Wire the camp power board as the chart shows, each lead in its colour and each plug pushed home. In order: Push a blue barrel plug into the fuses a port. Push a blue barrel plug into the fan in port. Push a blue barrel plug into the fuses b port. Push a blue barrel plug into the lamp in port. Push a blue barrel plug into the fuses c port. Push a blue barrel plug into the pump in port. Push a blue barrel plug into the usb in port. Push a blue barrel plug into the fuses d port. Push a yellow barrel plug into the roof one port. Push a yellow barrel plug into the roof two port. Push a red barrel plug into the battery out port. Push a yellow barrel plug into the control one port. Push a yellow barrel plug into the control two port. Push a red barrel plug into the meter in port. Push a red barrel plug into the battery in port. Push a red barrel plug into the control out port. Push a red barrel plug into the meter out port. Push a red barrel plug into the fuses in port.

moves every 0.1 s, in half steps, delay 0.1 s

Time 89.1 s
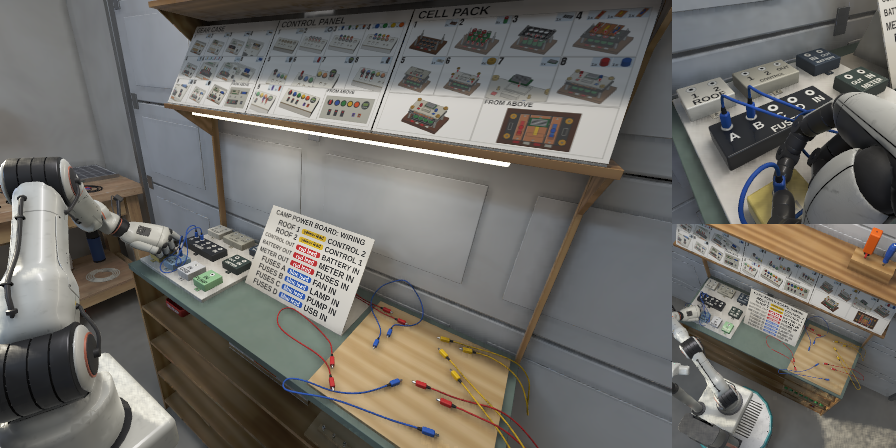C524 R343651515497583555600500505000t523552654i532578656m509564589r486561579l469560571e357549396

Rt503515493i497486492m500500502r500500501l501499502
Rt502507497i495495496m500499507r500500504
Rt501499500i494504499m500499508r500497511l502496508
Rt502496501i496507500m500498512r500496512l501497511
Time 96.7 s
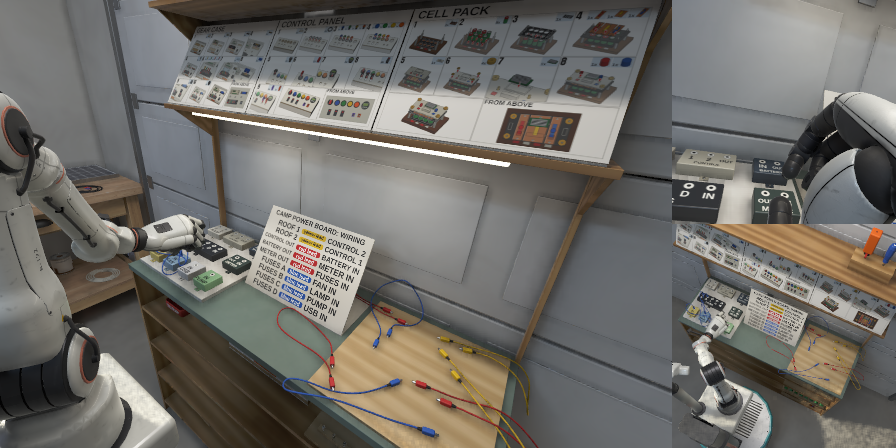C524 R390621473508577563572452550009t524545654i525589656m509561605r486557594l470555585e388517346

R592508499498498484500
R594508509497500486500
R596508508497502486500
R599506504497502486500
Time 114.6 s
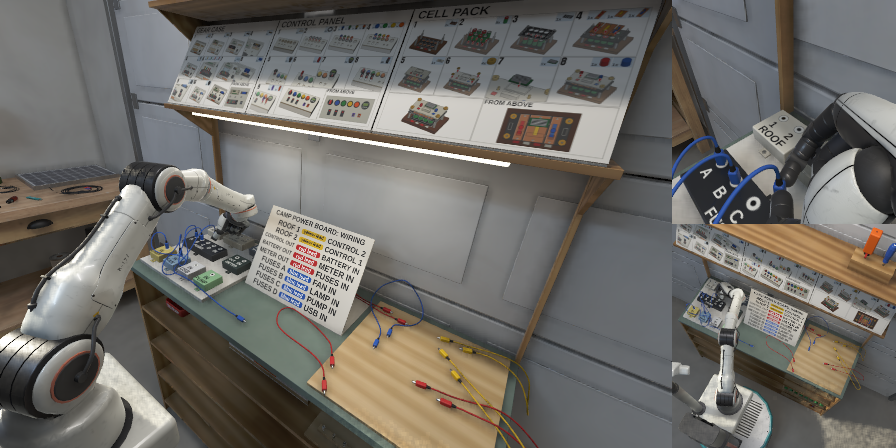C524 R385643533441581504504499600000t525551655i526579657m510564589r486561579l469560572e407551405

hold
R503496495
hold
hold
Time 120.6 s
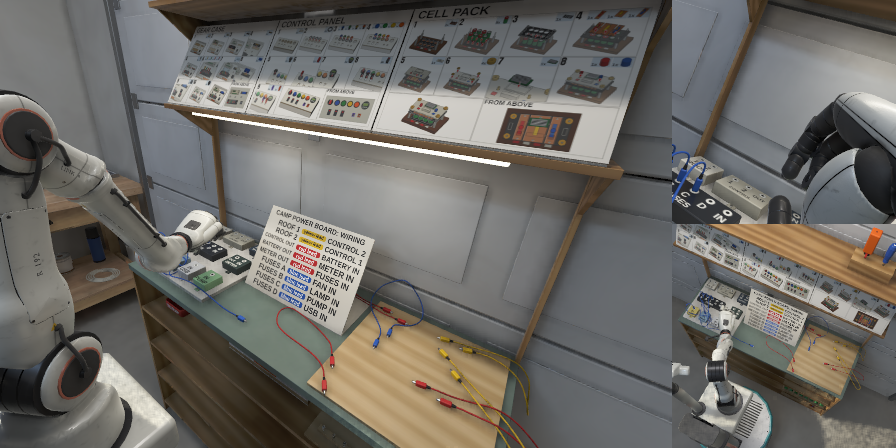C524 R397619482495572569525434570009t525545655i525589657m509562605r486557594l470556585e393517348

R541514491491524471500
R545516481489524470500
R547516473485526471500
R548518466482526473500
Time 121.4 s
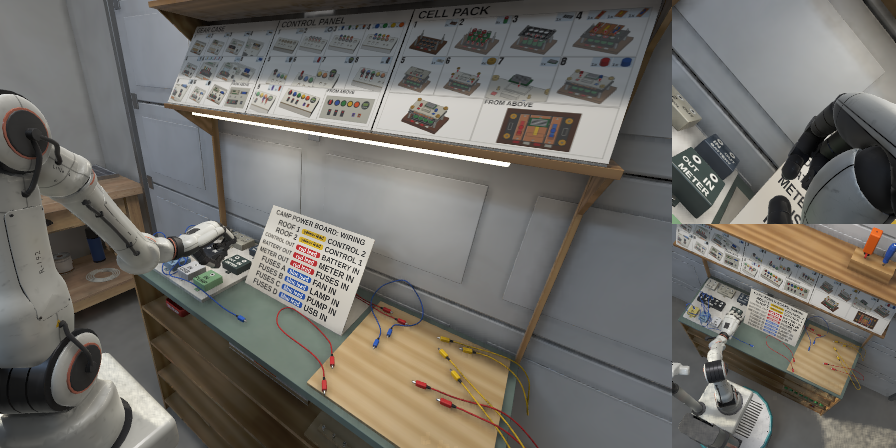C524 R419627469547577543527441576009t525545655i525589657m509562605r486557594l470556584e391517348

R538516432468524485500
R534518426464522488500
R534518424463524492500
R537518436462526496500
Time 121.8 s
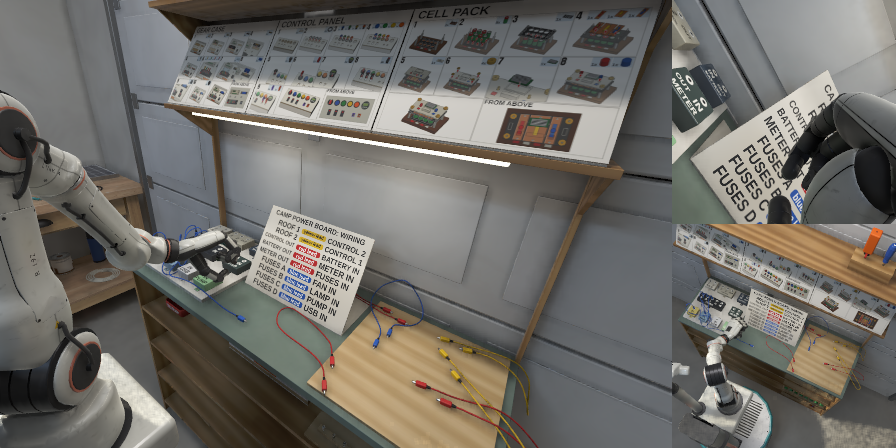C524 R429632452560579514536458583009t525545655i525589657m509562605r486557594l470556584e391516344

R538516450461526501500
R533516455460526505500
R522514454461524511500
R505508458468518512500
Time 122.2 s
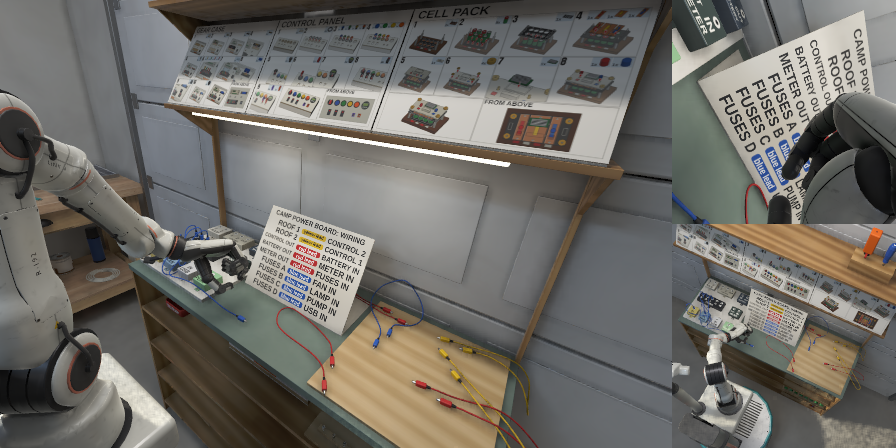C524 R436636439558579481552483584009t525545655i525589657m509562605r486557594l470556584e391516345

R492502467476510512500
R492498481485504508500
hold
hold
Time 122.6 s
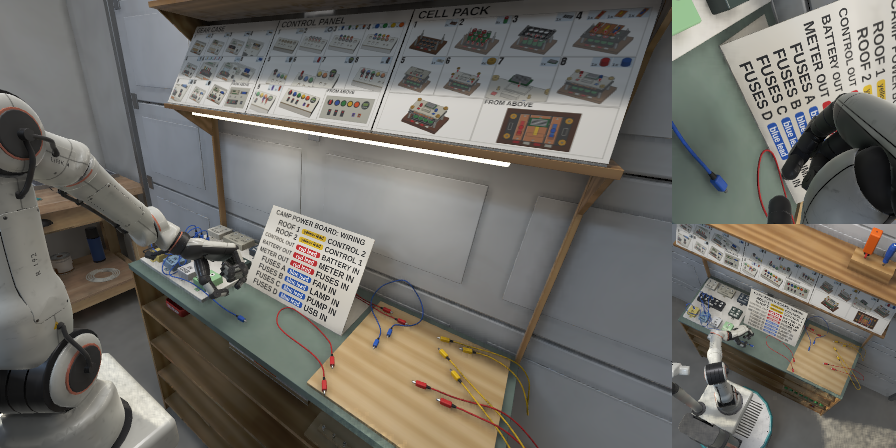C524 R434637432550579465558499582009t525545655i525589657m509562605r486557594l470556584e392516346

hold
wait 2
R502500500
hold
hold
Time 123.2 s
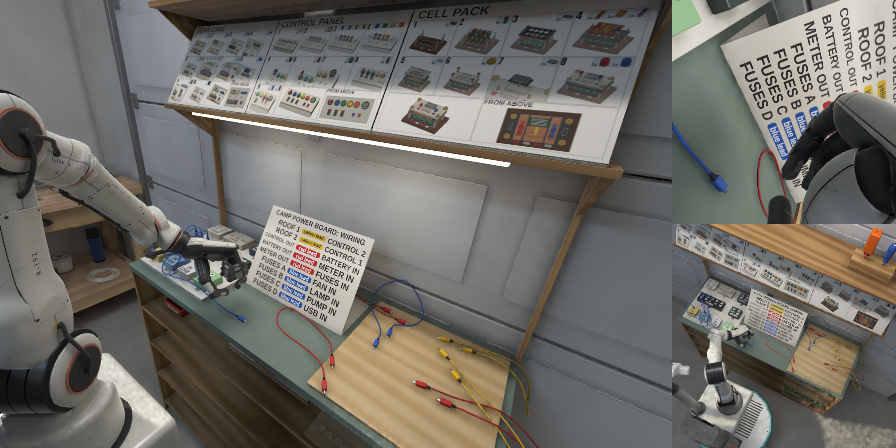C524 R435637432550579465558499582009t525545655i525589657m509562605r486557594l470556584e392516346

hold
R506524499496500491500
R512550499489498480500
R516572500485494473500
R518578500485492471500
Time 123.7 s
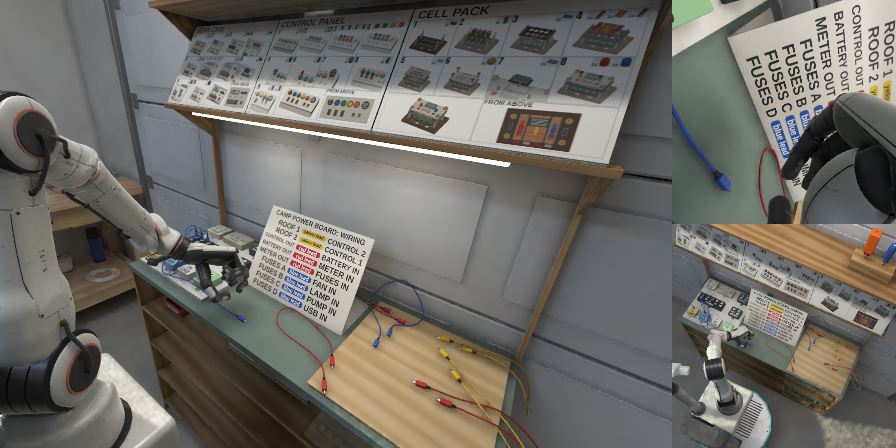C524 R436642432556574462557498582009t525545655i525589657m509562605r486557594l470556584e391518355

R514576497486492475500
R508568498488492482500
R504550499491494490500
R501534498493496497500
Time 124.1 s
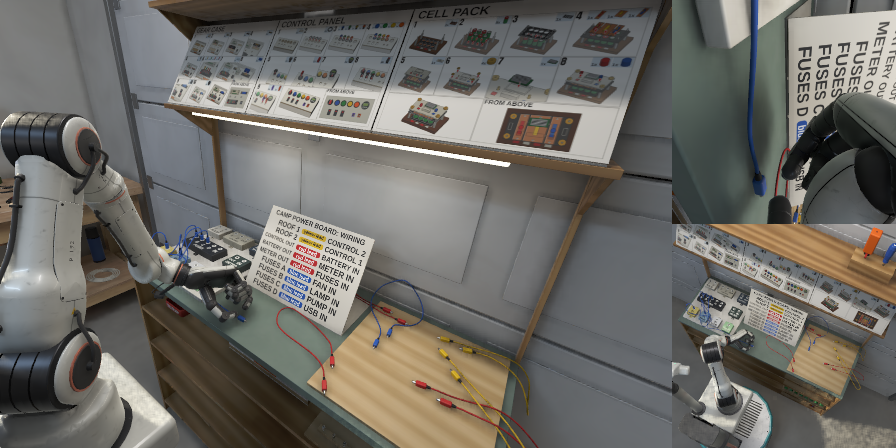C524 R440657432570558458553497585009t525545655i525589657m509562605r486557594l470556584e387527379

R499516496
hold
R501500498t501499500
hold
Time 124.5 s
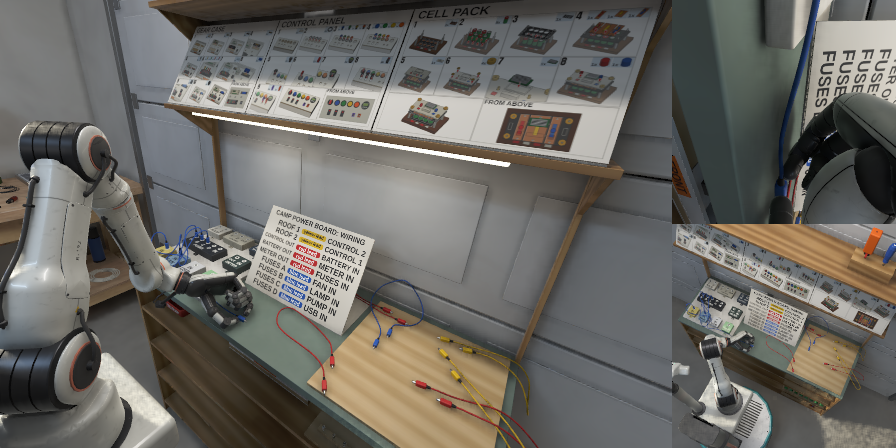C524 R440662432572555458551499586008t524546654i525589657m509562605r486557594l470556584e386530383

Rt501502500i500497500
Rt501504500i501495500
hold
Rt501504501i501495500
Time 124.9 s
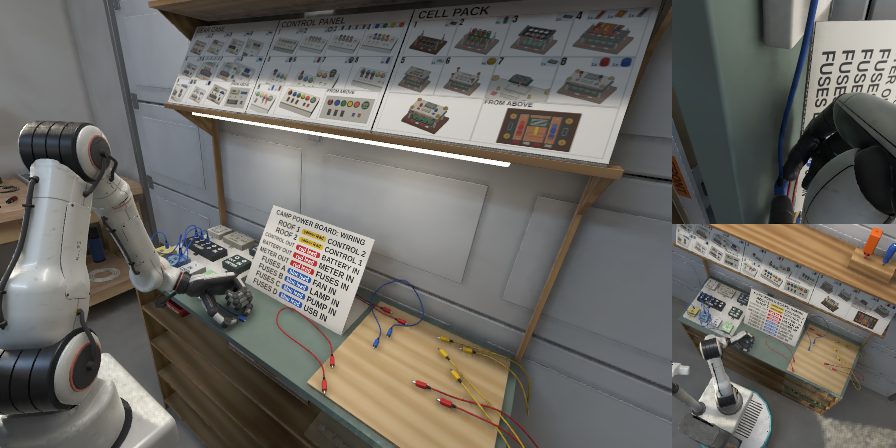C524 R440661432572555458551499586005t524547654i525586657m509562605r486557594l470556584e386530383

Ri500495500
Rt500503500i500494499
Rt500503500i500494500
Rt500499499i500499499
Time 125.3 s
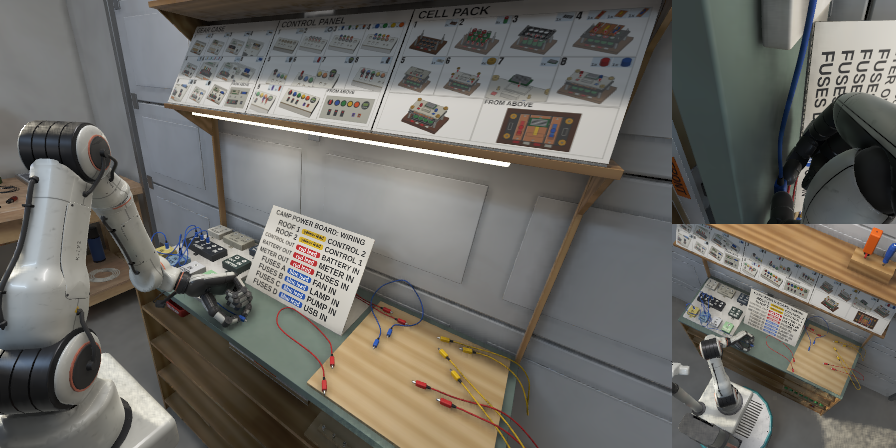C524 R440661432572555458551499586000t524550655i526582657m509562605r486557594l470556584e386530383

Rt501503498i501495497m500500498r500500498l500500499
R501502496t502508496i502491495m500499495r500500496l500500496
Rt502512495i502488494r500500496l501500496
Rm500500495r500500496l501501496
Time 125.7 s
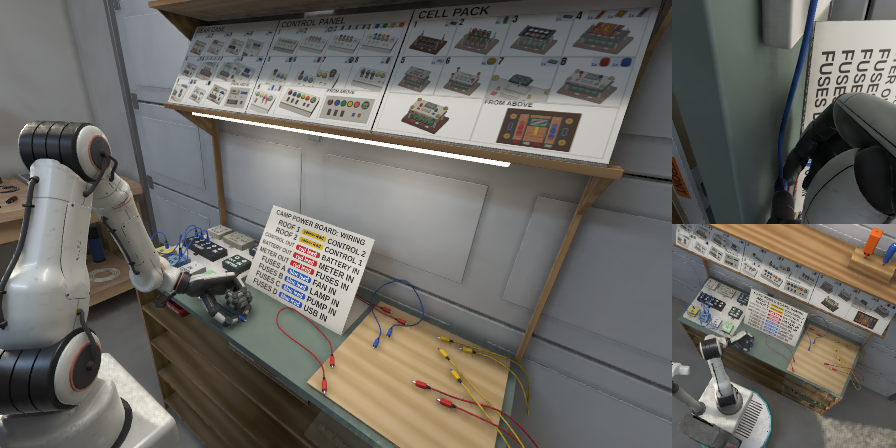C524 R440661432572555458551499586000t524551654i526580656m509561602r486557591l470556582e386530383

Rt502512495i502489495m500500495r500500496l501501496
Rr500500496
Rm500500496r499501496l500501497
R501498496t502513494i502487493m500500496r499501496l500501497
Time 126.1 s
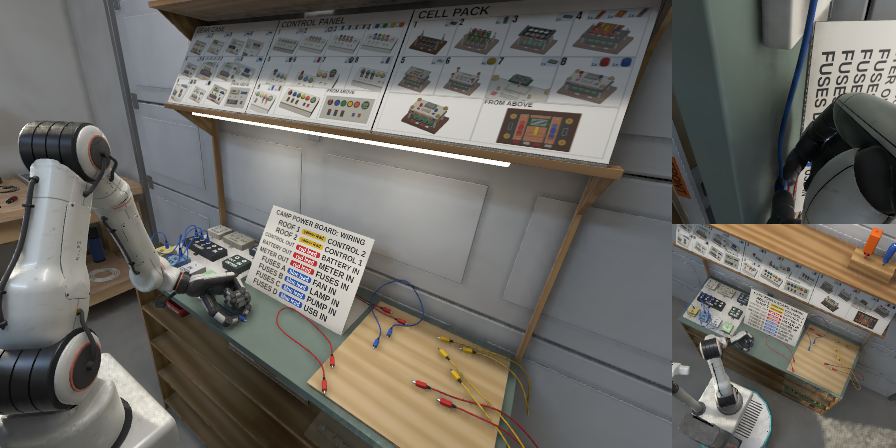C524 R440661432572555458551499586000t524552654i526580656m509561596r486557586l470557577e386530383

R501480496504502501500t502514493m500500496r500501496l500501497
R501456496511502502500t502513494m500501496r500501496l500501497
R501432496524504505500t502508496i502492496m500501497l500501497
R503420495535506508500t501507497i501493497m500502498r499502498l500501498
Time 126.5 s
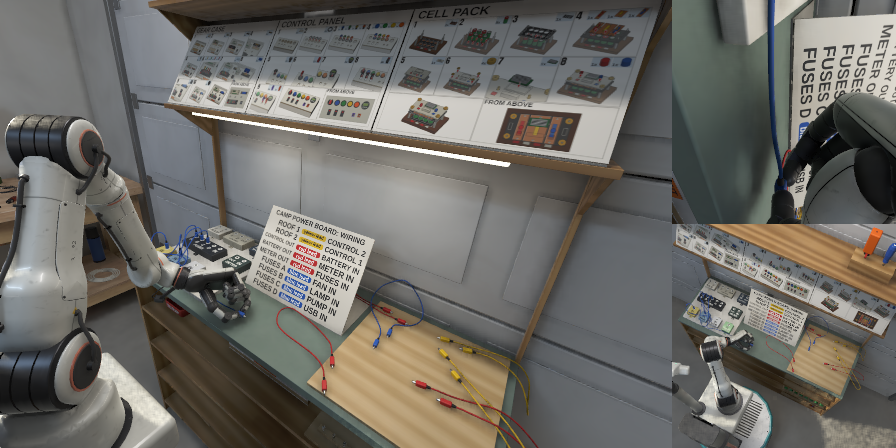C524 R440655432571559461552494585000t524552654i526579656m509562591r486558581l469559573e386527378

R501420496544512514500t502508496i502492496m500502498
R499426496549516517500t502510496i502490495r499502499
R494434501552516521500t502512495i502489494r500502499
R488440509554514522500t502513494i502487493
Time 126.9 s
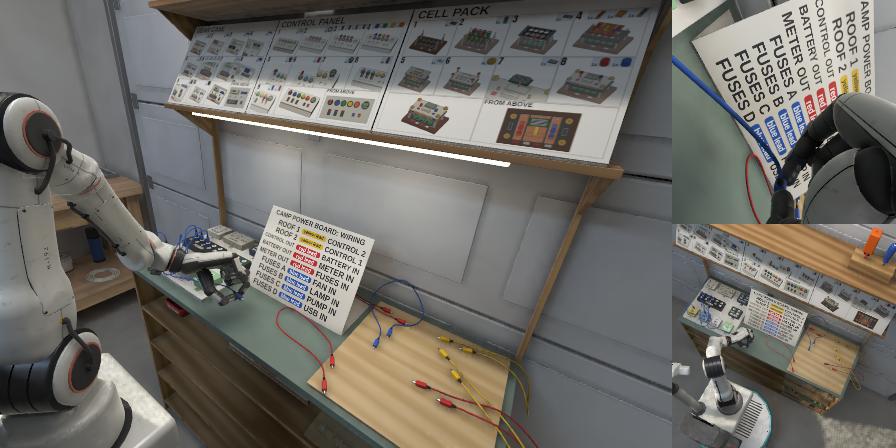C524 R439640433560577479561473574000t524552654i526579656m509564589r485560579l469559572e390518355

R480446519554514522500t502512495i502488494
R474456529551512523500t502510495i502490495
R465466537547510526500t502511495i502489494
R460472538546510530500t502513494i503487493
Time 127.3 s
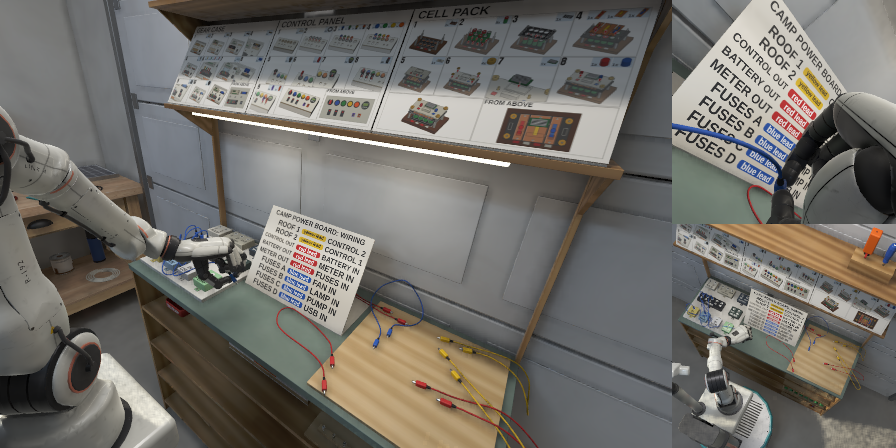C524 R433629440543590509574460554000t524552654i526579656m509564589r486561579l469559572e392516336

R456476539544510531500t502515493i503486492
R455480537540508532500
R453482538539508534500
R453482538539510536500
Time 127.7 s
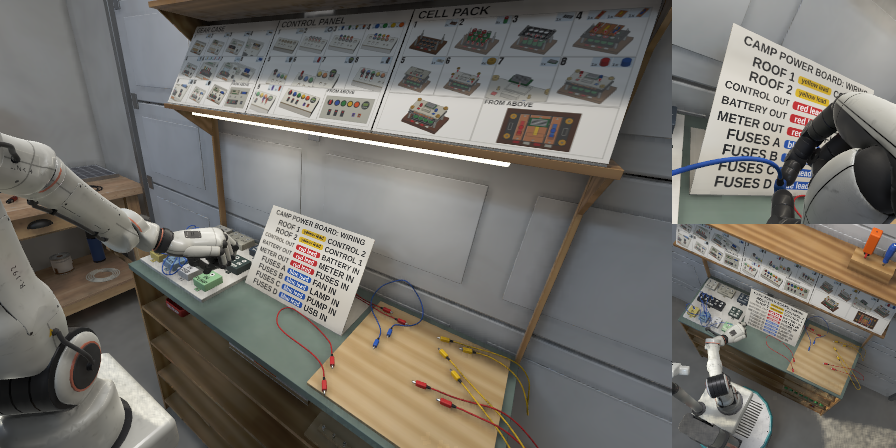C524 R422625450522591536587465535000t524552654i527579656m509564589r486561579l469559572e393516330

R454484539537510537500
R453490544531510538500
R455514543525512537500
R458542541516512535500
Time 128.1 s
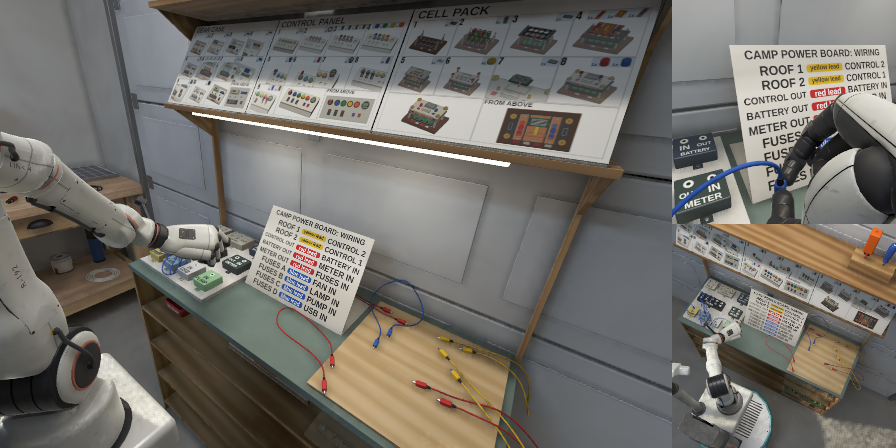C524 R410622460502582558597484520000t524552654i527579656m509564589r486561579l469559572e393516330

R474570529504510526500
R489582513493508514500
R499574502489504505500
R500556500488500501500
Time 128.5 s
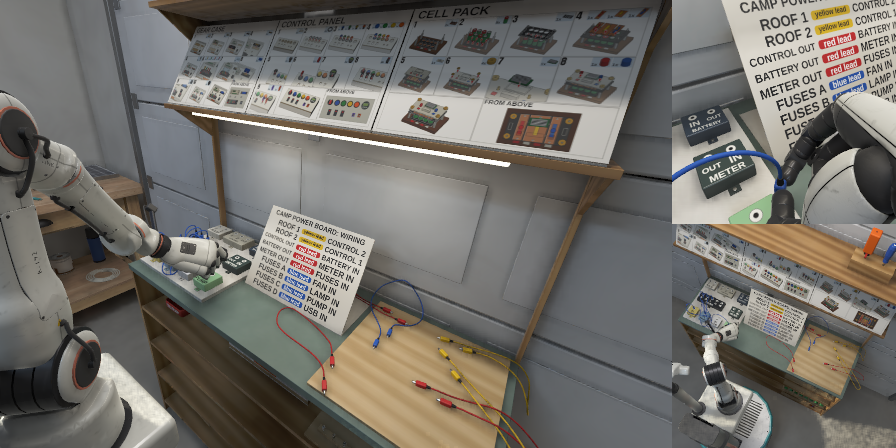C524 R404637466493581559599499512000t524552654i527579657m509564589r486561579l469559572e390516345

R501530498
hold
Rt503513494i502488493
Rt502508497i501492496
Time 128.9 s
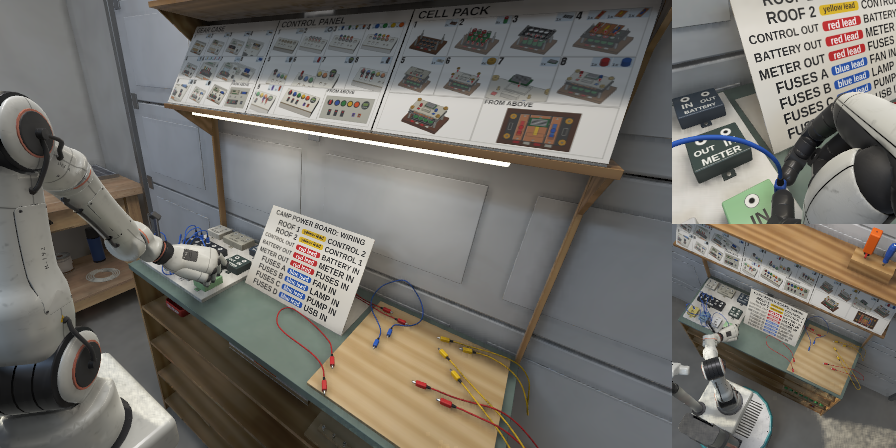C524 R404643466493583555599500513000t524552654i527579656m509564589r486561579l469559572e389517352

Rt502506497i500494497
R501500504
R498504527
R497510548502500500500
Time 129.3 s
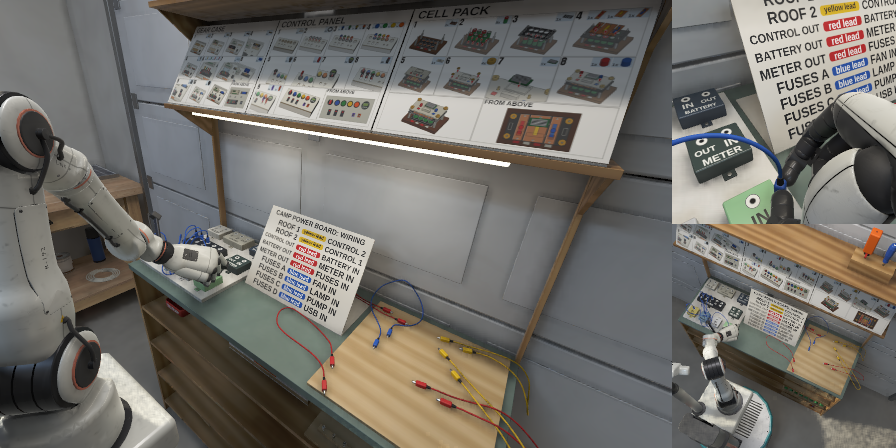C524 R404643467493583555599500513000t525551654i526579656m509564589r486561579l469559572e389518353

R497518542
R497524523500500498500t502508496i502492496
R499520506t502510496i502491495
R500514500t502509496i502492496
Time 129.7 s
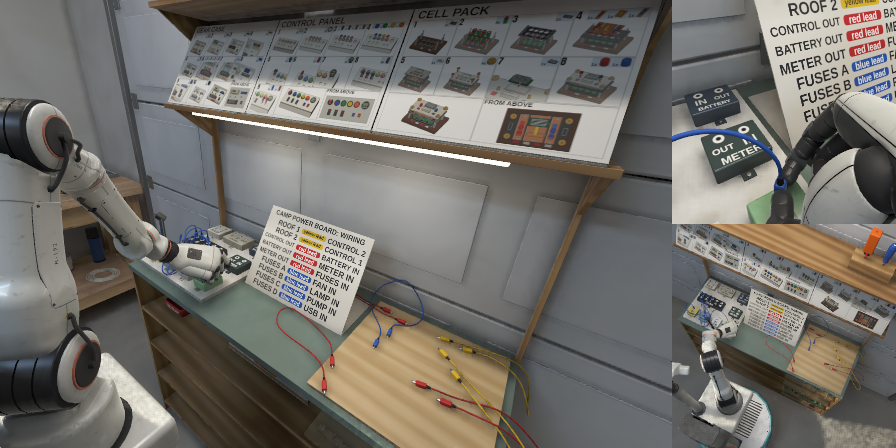C524 R403648475494583555599499513000t525551654i526579656m509564589r486561579l469559572e387520363

R503514497t501508497i501494497
R504514499t501510496i501492496
R502512500t501511496i501491496
Rt501513495i501489495
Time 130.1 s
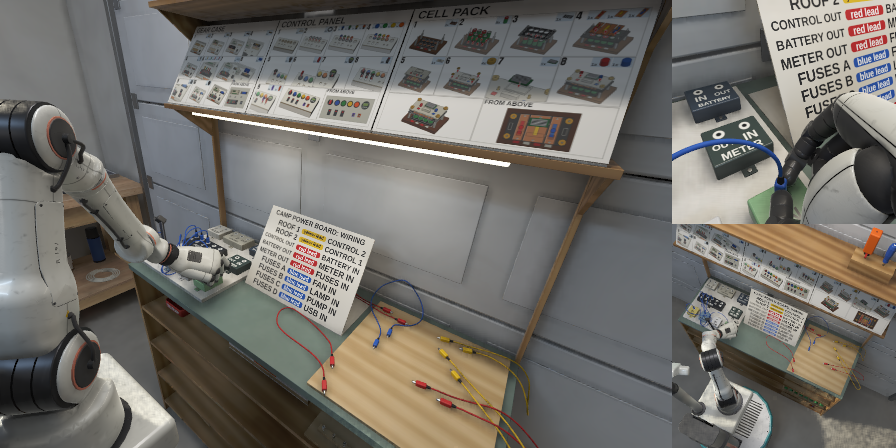C524 R403650475494583555599499513000t525551654i526579656m509564589r486561579l469559572e387521365

Rt502515493i502488494
R503502497t502516492i503486492
hold
hold
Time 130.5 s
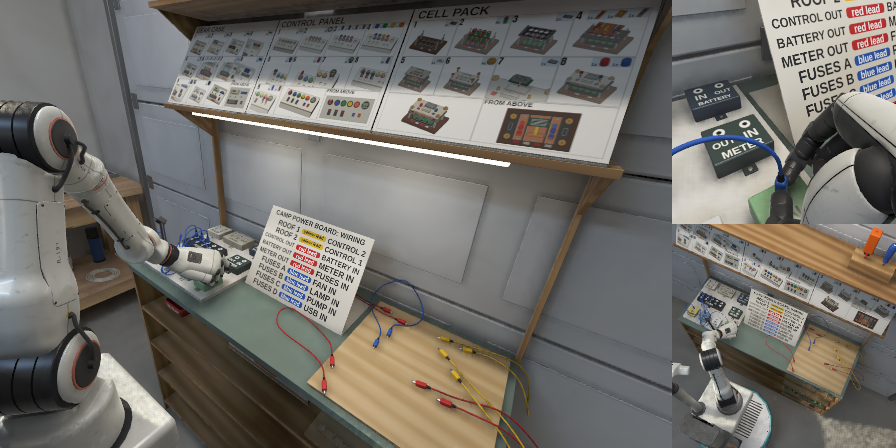C524 R402650475494583555599499513000t525551654i526579656m509564589r486561579l469559572e386521366

Ri502487493
R501498498
hold
hold
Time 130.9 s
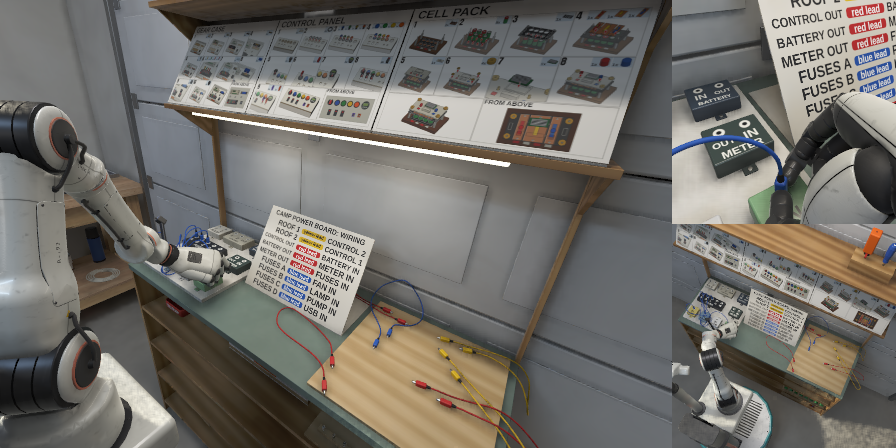C524 R402650475494583555599499513000t525551654i526579656m509564589r486561579l469559572e386521366

hold
Rt501512495i502490495
R503500497t500503499i500497499
Rt500499500i500501500
Rt500499500i500502500
Rt500498500i500502500
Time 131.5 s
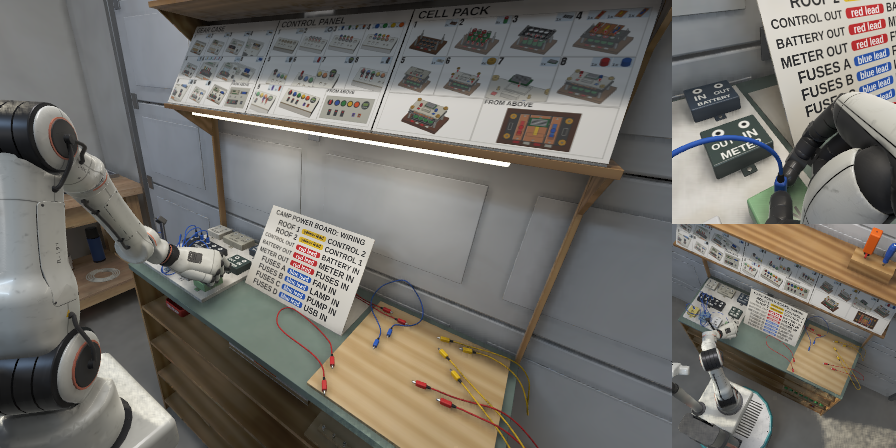C524 R403650475494583555599499513001t525550654i526580656m509564589r486561579l469559572e387521366

Rt500498500i500502500
Rt500497500i500503500
hold
Rt499500500i499503500m500498507r500499502l500499502
Rm500499508r501497509l500497508
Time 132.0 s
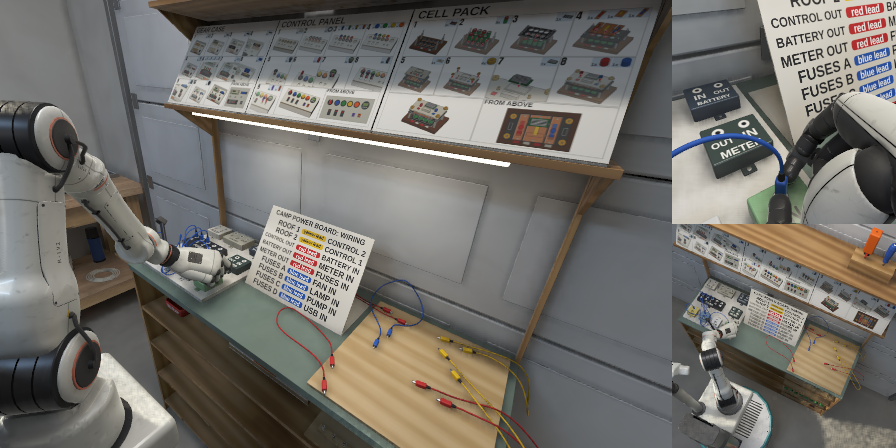C524 R403650475494583555599499513006t525546654i526584656m509564589r486561579l469559572e387521366

Rm499499508r500498507l500498506
Rm499500509l501498508
R502492500r500498505l501499506
R500468502m500499505l501498504
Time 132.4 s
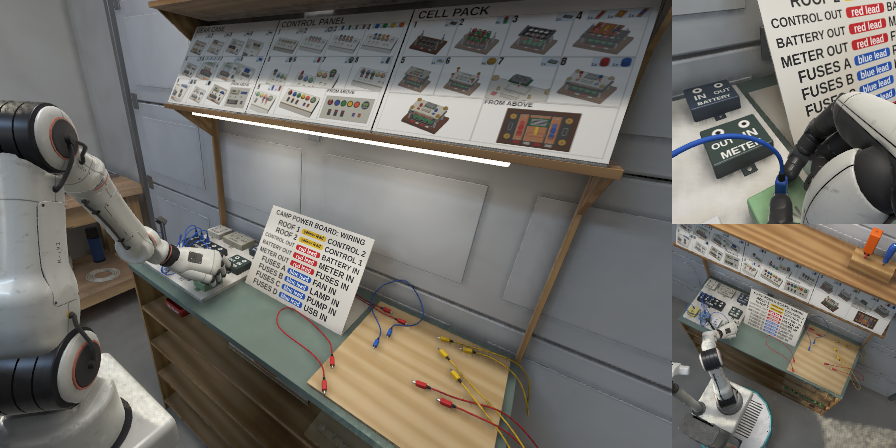C524 R403650475494583555599499513005t524547654i525586656m509562601r486558587l469556581e387521366

R501452504m500500503r500498504l501500502
R500464502r499500503
hold
Rm500500501r500501502
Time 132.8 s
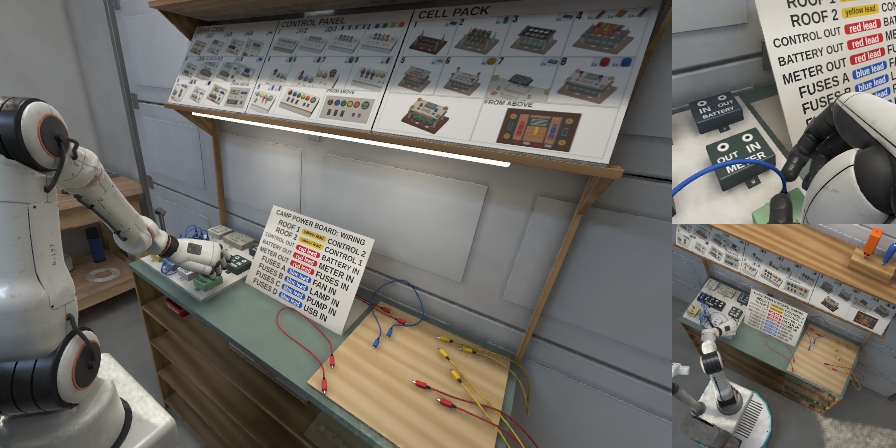C524 R403643476494583555599499513005t524547654i525586656m509562604r486556592l470556584e388520361

hold
Rt500503500i500497500
Rt500505500i501495500
hold
Rt500503500i501495500
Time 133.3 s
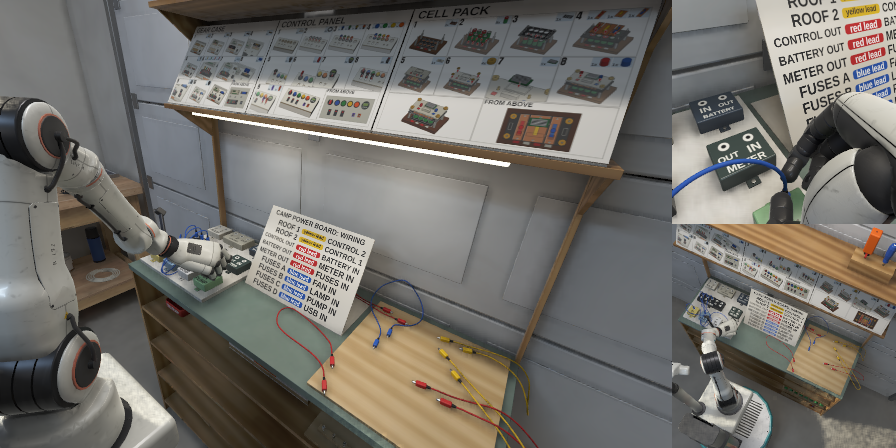C524 R403643476494583555599499513001t524550654i525584657m509561605r486557594l470556584e387520361

Rt500503500i500495500
Rt500503500i500495500
Rt500503500i500495500
Rt500500499i500499499
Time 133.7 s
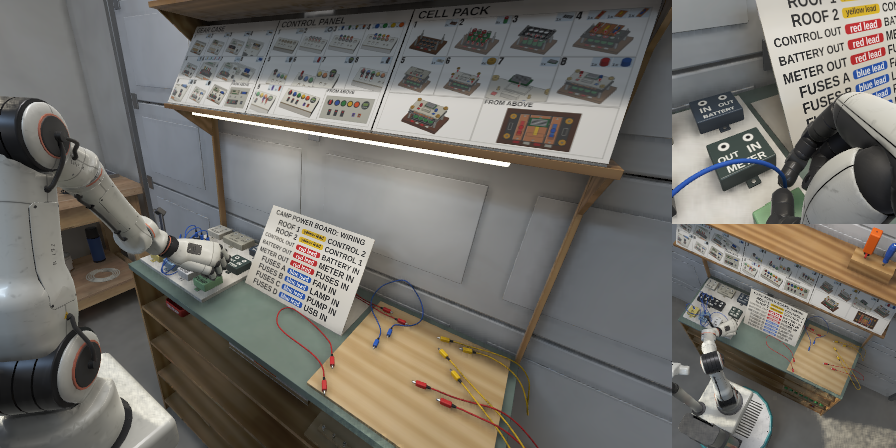C524 R403643476494583555599499513000t524554655i526578657m509561605r486557594l470556584e387520361

Rt500506497i501494496m500501498r500500498l500500498
Rt501511495i502489494m500500495r500500496l501500496
R502498500t502513494i503487493r500500496
Rm500500495r500500496l501501496
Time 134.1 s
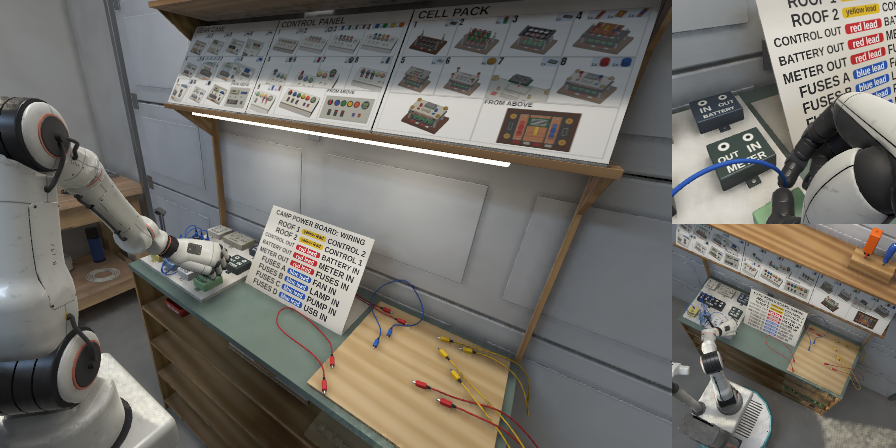C524 R403643476494583555599499513000t525554654i526577657m509562602r486557592l470556582e387520361

Rm500500496r500500496l501501496
Rm500500496r500500496
Rt501513494m500500496r500501496l500501497
R501502498m500500496r499501496l500501497
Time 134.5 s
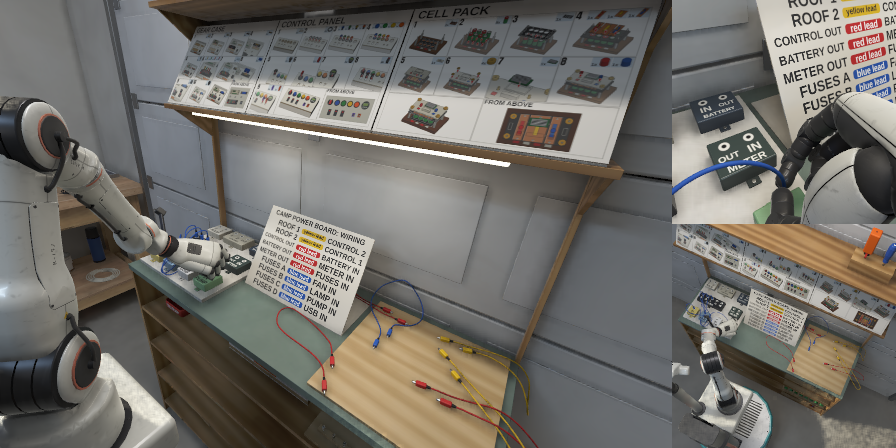C524 R402643476494583555599499513000t525554655i528576657m509562597r486557586l470557577e387520361

R501514498m500500496r499501496l500501497
R503528497m500501496r499501497l500501497
R503536495
R503534495m500502498r500502498l500501499
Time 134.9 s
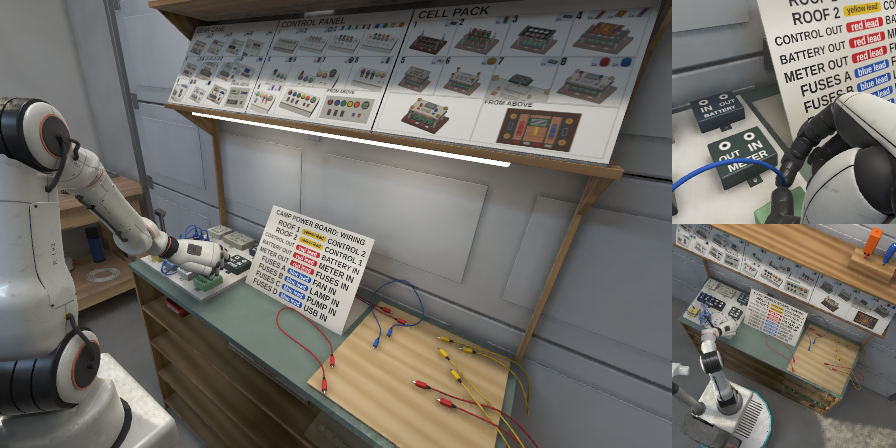C524 R402645476494583555599499513000t526554654i528576656m509562591r486558582l470558574e387520362

R505530495
R505526495
R505512495r499502499
R505502495
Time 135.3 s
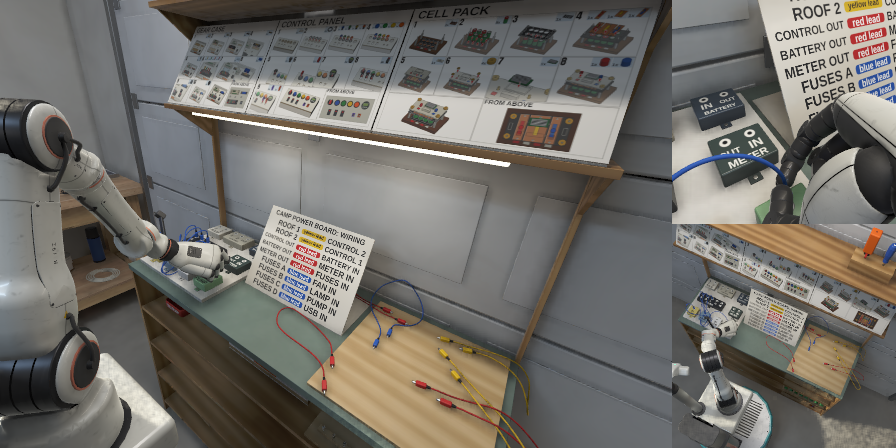C524 R402646476494583556599499513000t527555652i529575655m509564589r486559580l469559573e387520364

R505502495
hold
hold
R503502495
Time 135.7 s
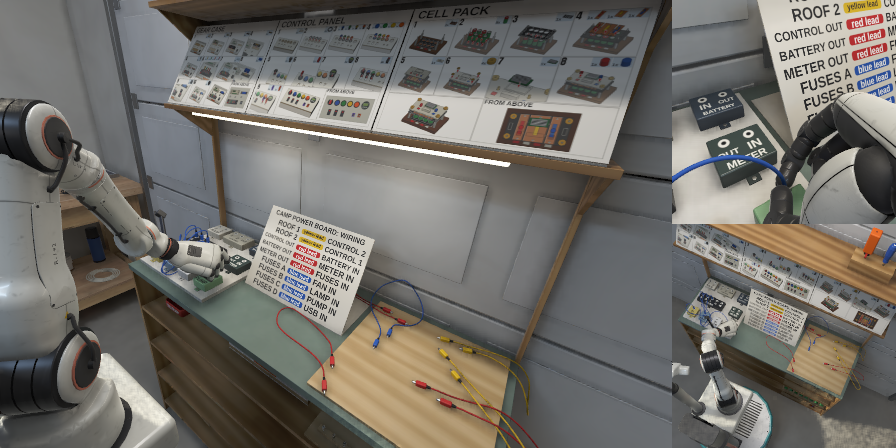C524 R402645476494583555599499513000t527555653i528575656m509564589r485561580l469559573e387520363

R503500495t499506497i500495497m500499504r500499502l501499502
Rt498496500i499505500m500497510r501497509l501498504
R503500495t497490502i498512501m500499510r500498508l501497510
R503500493t497490502i498514501m500500509r500499505l501498506
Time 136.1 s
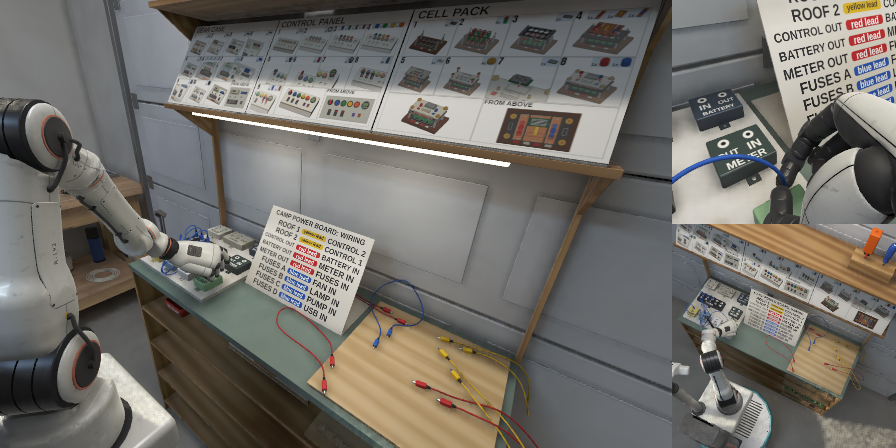C524 R403645476494583555599499513000t527554654i528576656m509562594r486559583l469558575e387520362

R502498491t498491502i497509501m500500507r500500503l500499503
R503490479t498493501i498503500r500500503l500500503
R504474466504498499500t500499500i499499500r500500503
R503450460509494496500t500502499i500499500r500500503
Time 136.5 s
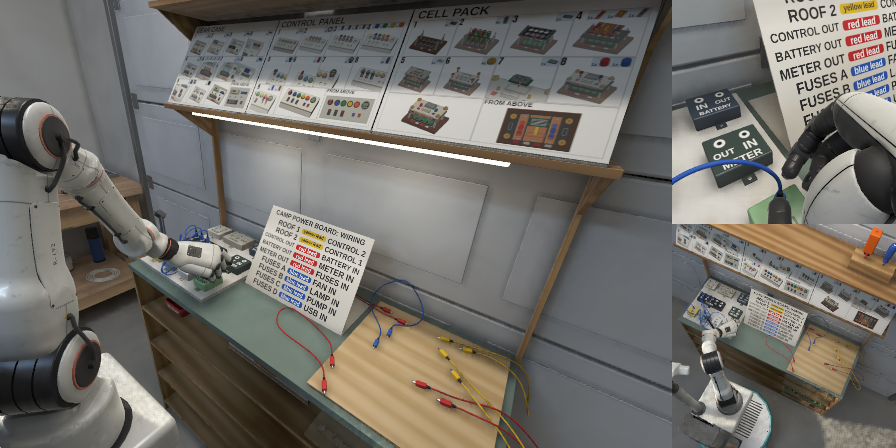C524 R403644474494583555599499513011t524543655i525589657m509561605r486558590l469556582e388519360

R502434463514490491500r500500503l501500501
R502434473516484480500r500499502
R501448487514478472500
R506460509514478470500
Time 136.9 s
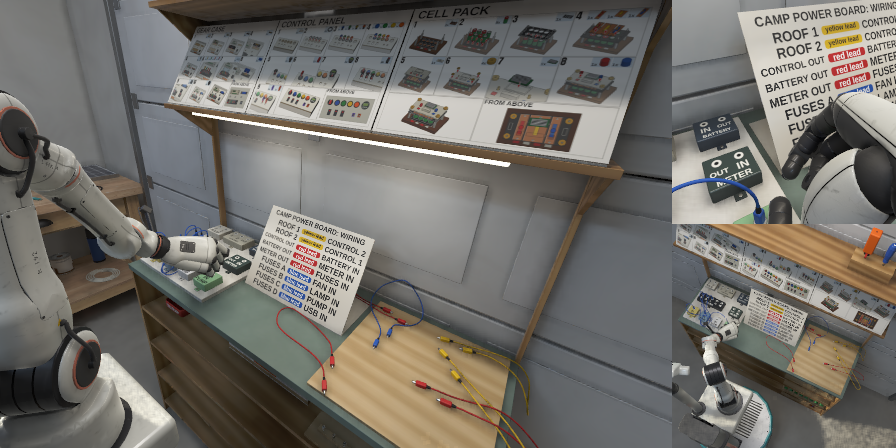C524 R404632466497578562597489520009t524545654i525589657m509561605r486558593l470556584e390516344

R511466528514480470500
R515472538514482472500
R519476539515482474500
R520478534515482474500
